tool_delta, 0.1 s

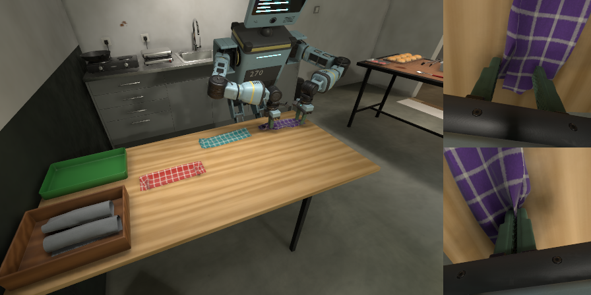R 270 656 1108, 3 100 7, 28 6 -96, 3. L 454 648 1153, -8 99 6, -30 -8 95, 43. Base. Camera 681, -2 59 81, 100 4 0

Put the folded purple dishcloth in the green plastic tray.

R500500500500500500499 L504495512500500500500 B500500500
